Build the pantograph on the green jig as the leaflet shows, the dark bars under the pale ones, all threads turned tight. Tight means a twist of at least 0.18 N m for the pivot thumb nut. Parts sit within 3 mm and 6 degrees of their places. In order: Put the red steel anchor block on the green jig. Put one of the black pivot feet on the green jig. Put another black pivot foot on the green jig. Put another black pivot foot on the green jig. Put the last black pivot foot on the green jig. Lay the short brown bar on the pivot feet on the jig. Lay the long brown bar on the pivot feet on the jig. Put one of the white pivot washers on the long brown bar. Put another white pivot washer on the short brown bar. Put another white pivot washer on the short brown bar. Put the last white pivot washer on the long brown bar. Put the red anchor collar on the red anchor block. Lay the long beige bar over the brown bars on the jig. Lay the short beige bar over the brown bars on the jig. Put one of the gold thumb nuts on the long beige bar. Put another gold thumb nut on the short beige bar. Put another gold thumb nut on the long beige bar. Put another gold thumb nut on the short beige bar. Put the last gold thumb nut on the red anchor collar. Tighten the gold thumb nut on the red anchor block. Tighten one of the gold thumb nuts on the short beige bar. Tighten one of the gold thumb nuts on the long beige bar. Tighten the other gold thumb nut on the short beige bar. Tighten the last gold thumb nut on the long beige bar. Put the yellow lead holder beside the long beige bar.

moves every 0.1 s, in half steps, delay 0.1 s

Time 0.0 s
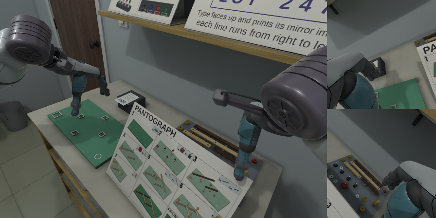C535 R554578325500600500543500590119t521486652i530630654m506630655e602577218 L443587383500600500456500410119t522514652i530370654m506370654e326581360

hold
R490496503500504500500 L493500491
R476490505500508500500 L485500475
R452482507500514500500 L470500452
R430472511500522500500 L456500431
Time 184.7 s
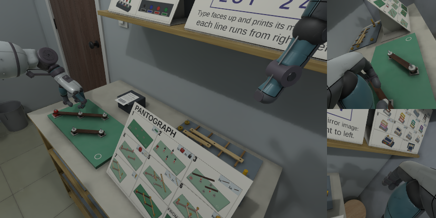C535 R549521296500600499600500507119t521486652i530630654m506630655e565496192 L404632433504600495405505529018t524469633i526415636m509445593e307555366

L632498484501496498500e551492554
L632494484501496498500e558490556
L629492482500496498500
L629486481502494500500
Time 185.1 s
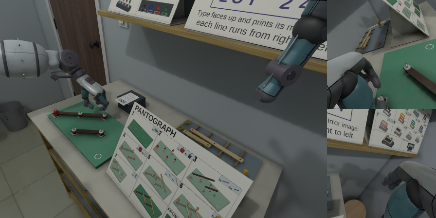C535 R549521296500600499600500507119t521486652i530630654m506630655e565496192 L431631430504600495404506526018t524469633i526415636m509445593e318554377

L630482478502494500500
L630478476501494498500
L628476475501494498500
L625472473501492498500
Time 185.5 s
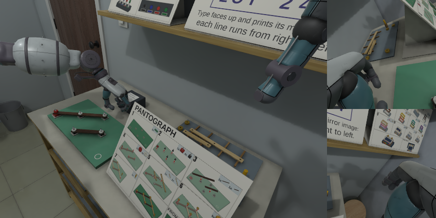C535 R549521296500600499600500507119t521486652i530630654m506630655e565496192 L457627426504600495403505523018t524469633i526415636m509445593e332551389

L625470471502490500500
L627470471502488500500e582482543
L626472467502486500500e589478539
L625474465502482500500e590480535
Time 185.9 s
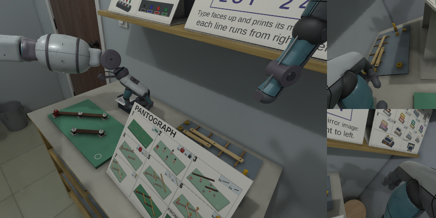C535 R549521296500600499600500507119t521486652i530630654m506630655e565496192 L480622420504600495402505518018t524469633i526415636m509445593e349549398

L624480461502480500500e594482532
L626486459502476500500e599476528
L626490459502472500500e606474525
L625500457504468499500e611476519
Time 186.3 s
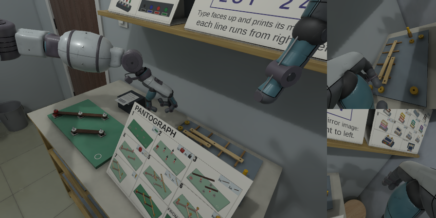C535 R549521296500600499600500507119t521486652i530630654m506630655e565496192 L509617412504600496400504503018t524469633i526415636m509445593e369545405

L625508455504464501500e622478515
L625518453502460501500e629484509
L621530454502458501500e640500503
L619538456504454501500e642506494
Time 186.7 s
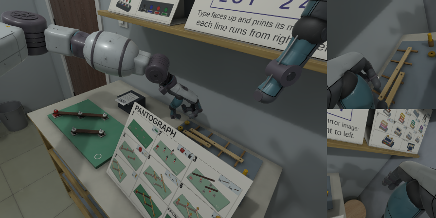C535 R549521296500600499600500507119t521486652i530630654m506630655e565496192 L531618404503600497402502482018t524469633i526415636m509445593e395540408

L615546455504450501500e648512484
L611548456504450501500
L599560459502452501500
L583552467504458501500
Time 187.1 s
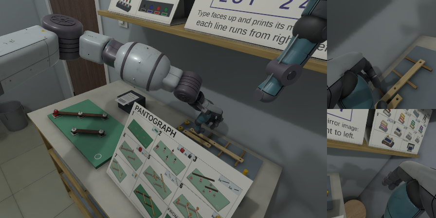C535 R549521296500600499600500507119t521486652i530630654m506630655e565496192 L557628393501600498415500448018t524469633i526415636m509445593e425542405

L561542478504468501500e591522469
L534526488502480500500e557510479
L514510497502490500500e524504490
hold
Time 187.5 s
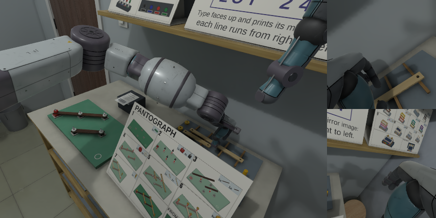C535 R550521296500600499600500507119t521486652i530630654m506630655e565496192 L571636387500600499429499429018t524469633i526415636m509445593e444547399

hold
hold
hold
hold
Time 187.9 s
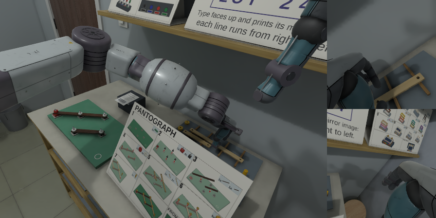C535 R549521296500600500600500507119t521486652i530630654m506630655e565496192 L571636387500600500430500428018t524469633i526415636m509445593e445548399

L500502500
hold
hold
L500500502
hold
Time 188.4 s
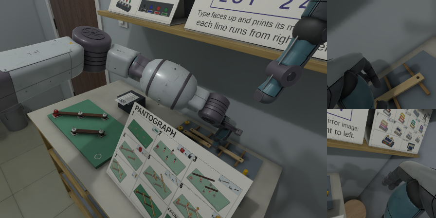C535 R549521296500600500600500507119t521486652i530630654m506630655e565496192 L571637387500600500430500428018t524469633i526415636m509445593e445548399

L500502502
L506512507
L511524514
L514534515
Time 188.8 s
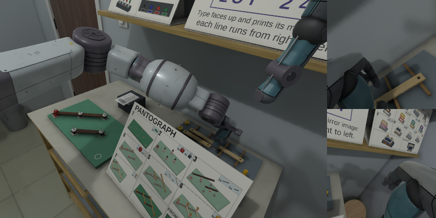C535 R549521296500600500600500507119t521486652i530630654m506630655e565496192 L572638388500600500430500428018t524469633i526415636m509445593e445548399

L511536512
L508534506e509514496
L502530501e509512496
L500522500e505510497
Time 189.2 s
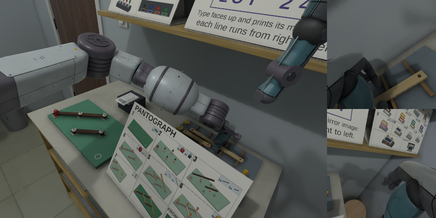C535 R549521296500600499600500507119t521486652i530630654m506630655e565496192 L574645390500600499430500428018t524469633i526415636m509445593e448552398

L500514502
L500508500
hold
hold
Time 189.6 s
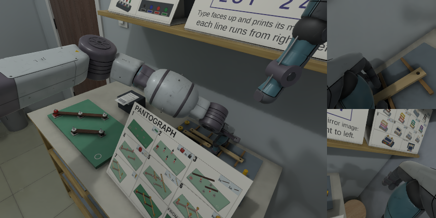C535 R549521296500600500600500507119t521486652i530630654m506630655e565496192 L574648391500600500430500428018t524469633i526415636m509445593e449554397

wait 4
L498498500
hold
hold
hold
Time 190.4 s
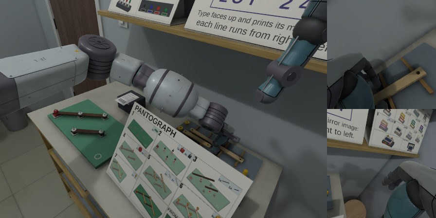C535 R549521296500600500600500507119t521486652i530630654m506630655e565496192 L573648391500600500430500428018t524469633i526415636m509445593e448554397

Lt500498500i500502500
Lt500495500i500505500
Li500505500
Li501505500
Li501505500
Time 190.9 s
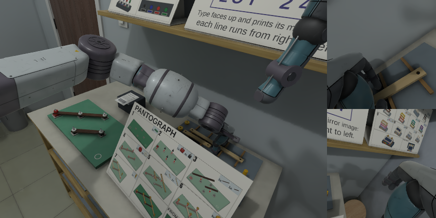C535 R549521296500600500600500507119t521486652i530630654m506630655e565496192 L574648391500600500430500428012t524465633i526419636m509445593e448554397

Lt500499500i501505500
Lt499498500i500505500
Lt500497500i500505500
Lt500496500i500505500
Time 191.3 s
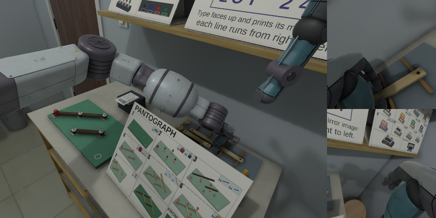C535 R549521296500600500600500507119t521486652i530630654m506630655e565496192 L573648391500600500430500428006t524463633i527426636m509445593e448554397

Lt500500499i500501500
L500502500t500498499i500503498m500500499
Lt501496498i501504497m500501496
Lt501494498i501505497
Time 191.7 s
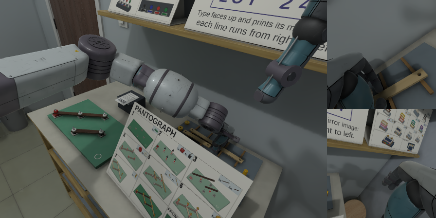C535 R549521296500600500600500507119t521486652i530630654m506630655e565496192 L574648391500600500430500428005t524462633i527428636m509445592e448554397

Lm500500496
Lt501493497i501506497m500500496
Lm500500496
Lm500500496
